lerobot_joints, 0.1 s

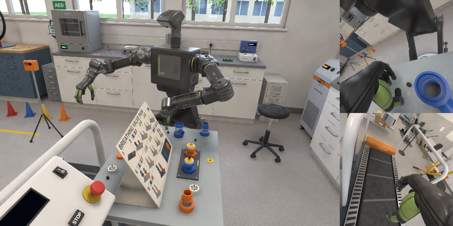R joints 21 68 -14 120 -128 79 -137, 454 -364 181, 1 3 -100, 99 -15 1, 64, tips 15 7 124, 24 86 126, 6 86 125, -10 41 66, -22 39 59. L joints 81 40 -112 115 109 -51 -73, 275 80 39, 0 1 -100, 69 73 0, 13, tips 17 -27 106, 18 -67 108, 6 -43 74, -10 -40 66, -22 -39 60. Torso joints 459. Base. Camera 1289 674 692, -79 -44 -43, -50 87 3
{"right_j1.pos": 21.3, "right_j2.pos": 68.2, "right_j3.pos": -13.6, "right_j4.pos": 120.3, "right_j5.pos": -127.8, "right_j6.pos": 78.6, "right_j7.pos": -137.3, "right_grip.pos": 66, "right_thumb_x.pos": 14.9, "right_thumb_y.pos": 7.2, "right_thumb_z.pos": 124.3, "right_index_x.pos": 23.9, "right_index_y.pos": 85.9, "right_index_z.pos": 125.6, "right_middle_x.pos": 5.9, "right_middle_y.pos": 85.9, "right_middle_z.pos": 125.3, "right_ring_x.pos": -10.2, "right_ring_y.pos": 40.6, "right_ring_z.pos": 65.6, "right_little_x.pos": -21.7, "right_little_y.pos": 39.5, "right_little_z.pos": 59.1, "left_j1.pos": 81.3, "left_j2.pos": 39.7, "left_j3.pos": -112.4, "left_j4.pos": 114.7, "left_j5.pos": 109.4, "left_j6.pos": -51.0, "left_j7.pos": -73.5, "left_grip.pos": 13, "left_thumb_x.pos": 17.4, "left_thumb_y.pos": -27.3, "left_thumb_z.pos": 106.4, "left_index_x.pos": 17.6, "left_index_y.pos": -66.9, "left_index_z.pos": 108.0, "left_middle_x.pos": 6.0, "left_middle_y.pos": -43.5, "left_middle_z.pos": 74.3, "left_ring_x.pos": -9.7, "left_ring_y.pos": -40.2, "left_ring_z.pos": 65.8, "left_little_x.pos": -21.5, "left_little_y.pos": -39.3, "left_little_z.pos": 59.7, "t1.pos": 459.0, "forward.pos": 0.0, "left.pos": 0.0, "turn_left.pos": 0.0}

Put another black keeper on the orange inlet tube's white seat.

{"right_j1.pos": 21.4, "right_j2.pos": 68.2, "right_j3.pos": -13.6, "right_j4.pos": 120.3, "right_j5.pos": -127.8, "right_j6.pos": 78.6, "right_j7.pos": -137.3, "right_grip.pos": 66, "right_thumb_x.pos": 15.0, "right_thumb_y.pos": 7.2, "right_thumb_z.pos": 124.3, "right_index_x.pos": 23.9, "right_index_y.pos": 86.1, "right_index_z.pos": 125.6, "right_middle_x.pos": 5.9, "right_middle_y.pos": 86.1, "right_middle_z.pos": 125.3, "right_ring_x.pos": -10.3, "right_ring_y.pos": 40.6, "right_ring_z.pos": 65.2, "right_little_x.pos": -21.5, "right_little_y.pos": 39.5, "right_little_z.pos": 59.1, "left_j1.pos": 81.0, "left_j2.pos": 39.9, "left_j3.pos": -112.5, "left_j4.pos": 114.7, "left_j5.pos": 109.3, "left_j6.pos": -51.0, "left_j7.pos": -73.7, "left_grip.pos": 13, "left_thumb_x.pos": 17.7, "left_thumb_y.pos": -26.9, "left_thumb_z.pos": 106.4, "left_index_x.pos": 17.6, "left_index_y.pos": -66.7, "left_index_z.pos": 108.0, "left_middle_x.pos": 5.7, "left_middle_y.pos": -43.3, "left_middle_z.pos": 73.8, "left_ring_x.pos": -9.8, "left_ring_y.pos": -40.4, "left_ring_z.pos": 65.6, "left_little_x.pos": -21.4, "left_little_y.pos": -39.3, "left_little_z.pos": 59.8, "t1.pos": 459.0, "forward.pos": 0.1, "left.pos": -0.2, "turn_left.pos": 0.0}
